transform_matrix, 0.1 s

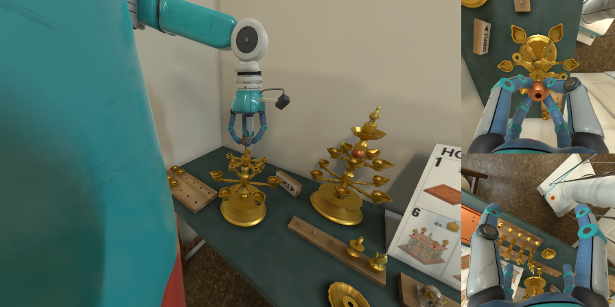R 276 -150 251, 0 0 -100, -8 100 0, 126, tips 0 -73 123, 72 0 123, 0 72 123, -72 0 123. L 349 389 258, 0 -2 -100, -45 -89 1, 23, tips 0 19 122, 19 0 122, 0 -18 123, -18 0 123. Base. Head 60 28. Camera 121 79 421, 44 76 -47, 87 -50 0
right matrix: -0.996 -0.085 0.004 0.276 -0.085 0.996 -0.002 -0.150 -0.004 -0.002 -1.000 0.251; gripper: 0.126; thumb: 0.000 -0.073 0.123; index: 0.072 0.000 0.123; middle: 0.000 0.072 0.123; ring: -0.072 0.000 0.123
left matrix: 0.895 -0.447 0.004 0.349 -0.447 -0.894 -0.016 0.389 0.010 0.013 -1.000 0.258; gripper: 0.023; thumb: 0.000 0.019 0.122; index: 0.019 0.000 0.122; middle: 0.000 -0.018 0.123; ring: -0.018 0.000 0.123
base: 0.000 0.000 0.000
head: 1.048 0.492

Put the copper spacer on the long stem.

right matrix: -0.996 -0.085 0.005 0.276 -0.085 0.996 -0.002 -0.150 -0.005 -0.002 -1.000 0.251
left matrix: 0.894 -0.447 0.004 0.349 -0.447 -0.894 -0.018 0.389 0.012 0.014 -1.000 0.249; gripper: 0.009; thumb: 0.000 0.009 0.118; index: 0.004 0.001 0.115; middle: 0.000 -0.002 0.115; ring: -0.003 0.001 0.116
